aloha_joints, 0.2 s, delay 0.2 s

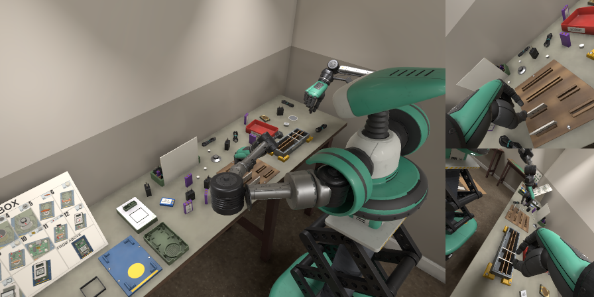R joints 126 76 -119 91 -41 77 100, 465 -327 177, 1 11 -99, 4 99 12, 3, tips 15 34 124, 16 60 125, 6 43 73, -10 40 66, -22 39 59. L joints 97 58 -98 132 46 -78 85, 455 139 91, 0 1 -100, -100 -7 0, 3, tips 15 -33 124, 16 -60 125, 6 -43 74, -10 -40 66, -22 -39 60. Torso joints 221. Base. Camera -204 863 964, 58 -52 -62, -67 -74 0
[1.698, 1.005, -1.718, 2.302, 0.799, -1.365, 1.476, 0.03, 0.015, -0.033, 0.124, 0.016, -0.060, 0.125, 0.006, -0.043, 0.074, -0.010, -0.040, 0.066, -0.022, -0.039, 0.060, 2.207, 1.325, -2.081, 1.584, -0.711, 1.351, 1.738, 0.03, 0.015, 0.034, 0.124, 0.016, 0.060, 0.125, 0.006, 0.043, 0.073, -0.010, 0.040, 0.066, -0.022, 0.039, 0.059, 0.221, 0.000, 0.000, 0.000]

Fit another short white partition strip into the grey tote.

[1.665, 0.976, -1.733, 2.285, 0.757, -1.361, 1.504, 0.04, 0.015, -0.034, 0.125, 0.016, -0.060, 0.126, 0.006, -0.043, 0.075, -0.010, -0.040, 0.066, -0.021, -0.039, 0.060, 2.201, 1.335, -2.083, 1.582, -0.715, 1.357, 1.728, 0.03, 0.015, 0.034, 0.125, 0.016, 0.060, 0.125, 0.007, 0.043, 0.074, -0.010, 0.040, 0.066, -0.021, 0.039, 0.060, 0.221, 0.000, 0.000, 0.000]
